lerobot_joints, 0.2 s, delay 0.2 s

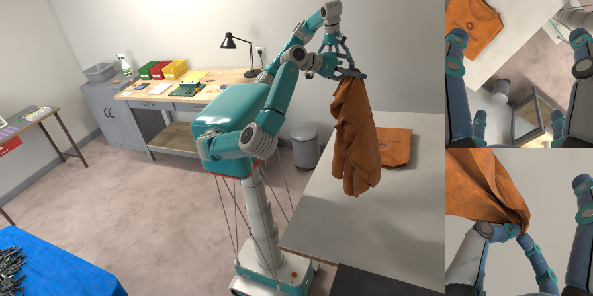R joints 104 43 -42 91 76 -73 35, 514 -13 1535, 67 59 -45, 33 30 89, 0, tips 0 -7 120, 75 0 122, 0 6 119, -75 0 122. L joints 123 81 -79 95 -54 115 -42, 360 331 1432, 0 -1 -100, 0 -100 1, 126, tips 0 73 123, 73 0 123, 0 -73 123, -73 0 123. Torso joints 593. Base. Camera 759 -1075 2000, -54 65 -54, 84 50 -23
{"right_j1.pos": 103.9, "right_j2.pos": 43.4, "right_j3.pos": -42.3, "right_j4.pos": 90.8, "right_j5.pos": 76.1, "right_j6.pos": -72.9, "right_j7.pos": 34.7, "right_grip.pos": 0, "right_thumb_x.pos": 0.0, "right_thumb_y.pos": -7.1, "right_thumb_z.pos": 120.2, "right_index_x.pos": 75.4, "right_index_y.pos": 0.0, "right_index_z.pos": 121.7, "right_middle_x.pos": 0.0, "right_middle_y.pos": 5.8, "right_middle_z.pos": 118.6, "right_ring_x.pos": -75.3, "right_ring_y.pos": 0.0, "right_ring_z.pos": 121.7, "left_j1.pos": 122.5, "left_j2.pos": 81.3, "left_j3.pos": -79.3, "left_j4.pos": 95.3, "left_j5.pos": -53.6, "left_j6.pos": 115.2, "left_j7.pos": -42.2, "left_grip.pos": 100, "left_thumb_x.pos": 0.0, "left_thumb_y.pos": 72.7, "left_thumb_z.pos": 123.1, "left_index_x.pos": 72.8, "left_index_y.pos": 0.0, "left_index_z.pos": 123.1, "left_middle_x.pos": 0.0, "left_middle_y.pos": -72.8, "left_middle_z.pos": 123.1, "left_ring_x.pos": -72.8, "left_ring_y.pos": 0.0, "left_ring_z.pos": 123.1, "t1.pos": 593.2, "forward.pos": 0.0, "left.pos": 0.0, "turn_left.pos": 0.0}

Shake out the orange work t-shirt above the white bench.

{"right_j1.pos": 109.5, "right_j2.pos": 42.4, "right_j3.pos": -40.4, "right_j4.pos": 81.3, "right_j5.pos": 75.8, "right_j6.pos": -71.4, "right_j7.pos": 30.5, "right_grip.pos": 0, "right_thumb_x.pos": 0.0, "right_thumb_y.pos": 14.9, "right_thumb_z.pos": 101.7, "right_index_x.pos": 75.5, "right_index_y.pos": 0.0, "right_index_z.pos": 121.6, "right_middle_x.pos": 0.0, "right_middle_y.pos": -22.9, "right_middle_z.pos": 92.5, "right_ring_x.pos": -75.9, "right_ring_y.pos": 0.0, "right_ring_z.pos": 121.9, "left_j1.pos": 122.6, "left_j2.pos": 81.3, "left_j3.pos": -79.3, "left_j4.pos": 95.2, "left_j5.pos": -53.6, "left_j6.pos": 115.2, "left_j7.pos": -42.3, "left_grip.pos": 100, "left_thumb_x.pos": 0.0, "left_thumb_y.pos": 72.7, "left_thumb_z.pos": 123.1, "left_index_x.pos": 72.8, "left_index_y.pos": 0.0, "left_index_z.pos": 123.1, "left_middle_x.pos": 0.0, "left_middle_y.pos": -72.8, "left_middle_z.pos": 123.1, "left_ring_x.pos": -72.8, "left_ring_y.pos": 0.0, "left_ring_z.pos": 123.1, "t1.pos": 592.6, "forward.pos": 0.1, "left.pos": 0.0, "turn_left.pos": 0.0}
